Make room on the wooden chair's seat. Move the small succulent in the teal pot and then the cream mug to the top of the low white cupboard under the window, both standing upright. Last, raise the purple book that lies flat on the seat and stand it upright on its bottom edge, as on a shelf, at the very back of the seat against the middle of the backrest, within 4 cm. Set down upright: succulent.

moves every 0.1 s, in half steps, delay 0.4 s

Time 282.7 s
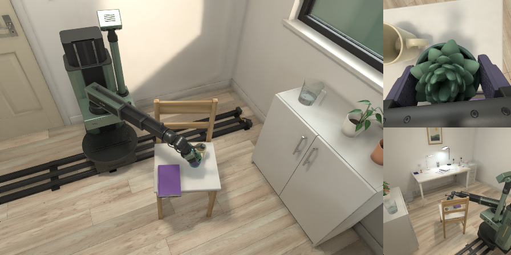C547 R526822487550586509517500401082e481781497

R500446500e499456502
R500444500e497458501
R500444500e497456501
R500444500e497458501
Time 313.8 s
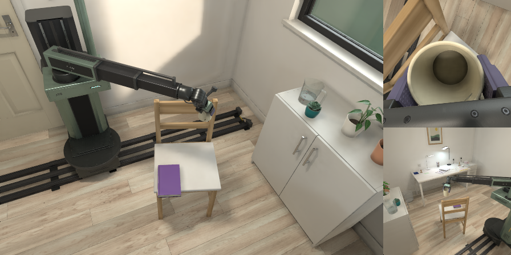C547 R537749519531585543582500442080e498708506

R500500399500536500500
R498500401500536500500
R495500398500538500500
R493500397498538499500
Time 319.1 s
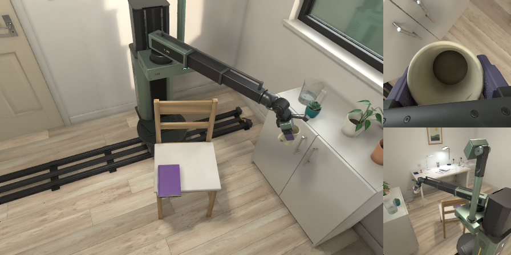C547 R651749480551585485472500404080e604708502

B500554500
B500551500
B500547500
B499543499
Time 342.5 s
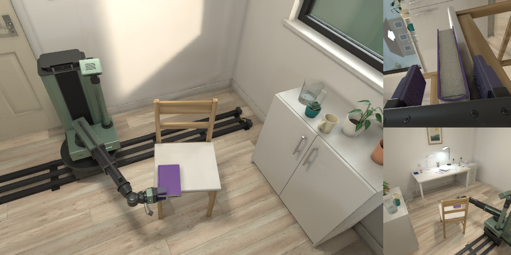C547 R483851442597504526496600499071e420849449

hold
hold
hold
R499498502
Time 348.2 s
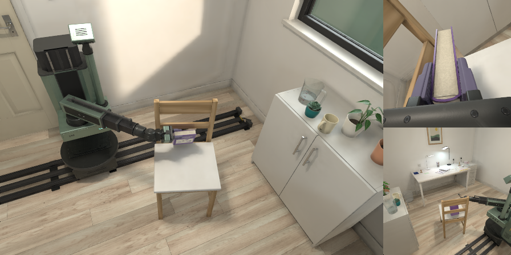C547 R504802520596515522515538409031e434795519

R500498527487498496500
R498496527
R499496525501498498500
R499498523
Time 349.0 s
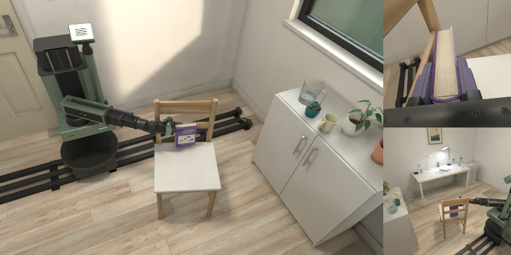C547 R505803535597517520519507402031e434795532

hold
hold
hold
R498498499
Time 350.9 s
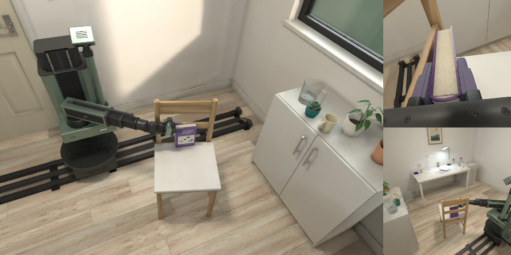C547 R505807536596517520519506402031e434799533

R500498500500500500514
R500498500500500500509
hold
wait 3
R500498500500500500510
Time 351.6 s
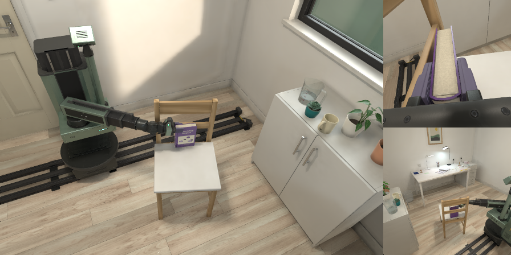C547 R505807536596518520519506402031e434798533

hold
hold
hold
hold
hold
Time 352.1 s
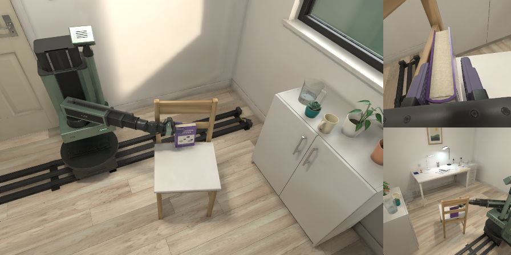C547 R505807536596517520519506402040e434798533

R500500500500500500511
hold
R496500499
R480500496
R463500493
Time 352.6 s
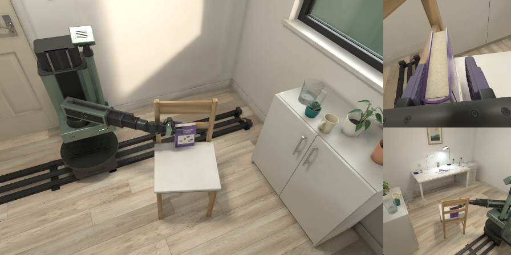C547 R505807536596517520519506402050e434798533

R456500493
R456500493
R455500490
R455500488
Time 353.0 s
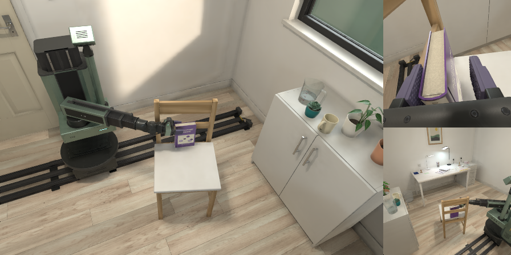C547 R503807536596517520519506402061e432798533

R454500486
R451500476
R447500467
R445500460
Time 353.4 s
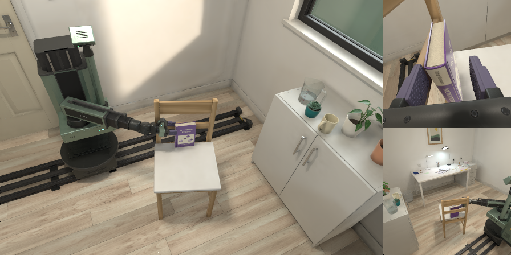C547 R494807534596517520519506402061e422798532

R443500453
R441500448
R439500446
R443500449
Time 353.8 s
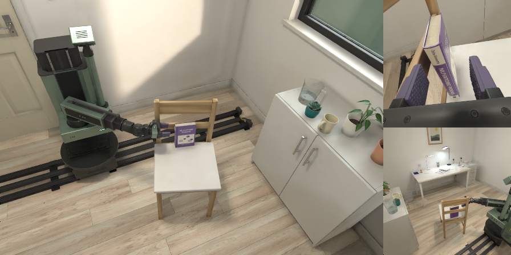C547 R482807529596517520519506402061e412798528

R466500469
R488500490
hold
hold
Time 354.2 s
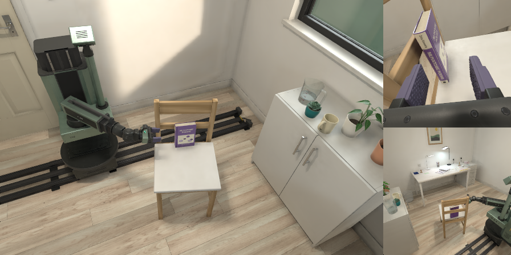C547 R468807517596517520519506402061e400798520

hold
hold
hold
hold
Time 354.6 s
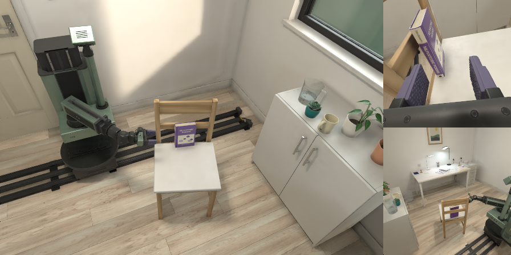C547 R464807513596517520519506402061e396798518

hold
hold
hold
hold
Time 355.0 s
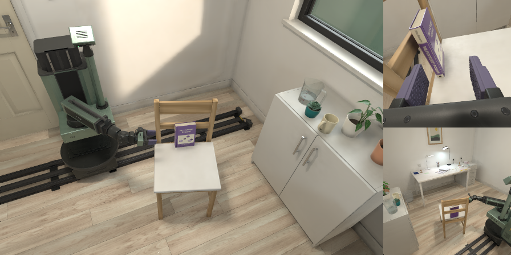C547 R464807513596517520519506402061e396798518

hold
hold
hold
hold
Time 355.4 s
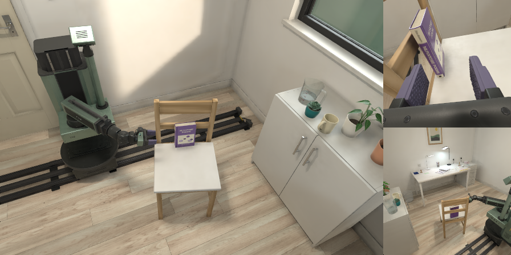C547 R464807513596517520519506402061e396798518

done
